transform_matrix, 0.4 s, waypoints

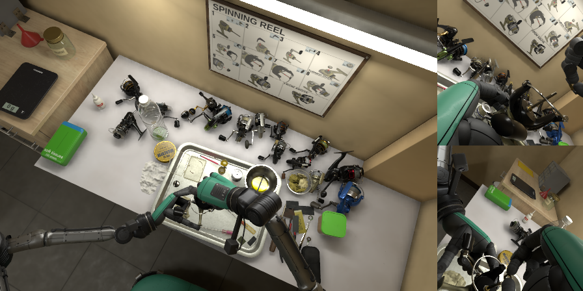R 523 4 262, 1 19 -98, 15 97 19, 0, tips 18 35 107, 19 55 108, 7 45 64, -10 42 57, -21 41 52. L 501 20 175, 19 -97 -16, -98 -20 2, 84, tips 16 6 125, 23 -91 126, 5 -97 126, -10 -43 56, -22 -42 51. Base. Camera 399 -78 1039, 34 12 -93, 35 -94 0
right matrix: -0.989 0.150 0.009 0.523 0.149 0.970 0.194 0.004 0.021 0.193 -0.981 0.262; gripper: 0.000; thumb: 0.018 0.035 0.107; index: 0.019 0.055 0.108; middle: 0.007 0.045 0.064; ring: -0.010 0.042 0.057; little: -0.021 0.041 0.052
left matrix: 0.051 -0.980 0.192 0.501 -0.157 -0.198 -0.968 0.020 0.986 0.019 -0.164 0.175; gripper: 0.084; thumb: 0.016 0.006 0.125; index: 0.023 -0.091 0.126; middle: 0.005 -0.097 0.126; ring: -0.010 -0.043 0.056; little: -0.022 -0.042 0.051
base: 0.000 0.000 0.000

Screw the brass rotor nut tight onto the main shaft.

right matrix: -0.987 0.157 0.018 0.526 0.158 0.973 0.172 0.005 0.009 0.172 -0.985 0.251; thumb: 0.019 0.039 0.105; index: 0.019 0.051 0.106; ring: -0.011 0.042 0.058
left matrix: 0.050 -0.980 0.193 0.501 -0.157 -0.198 -0.968 0.020 0.986 0.018 -0.164 0.176; gripper: 0.069; thumb: 0.016 -0.027 0.127; index: 0.023 -0.075 0.126; middle: 0.005 -0.081 0.126; ring: -0.011 -0.042 0.056
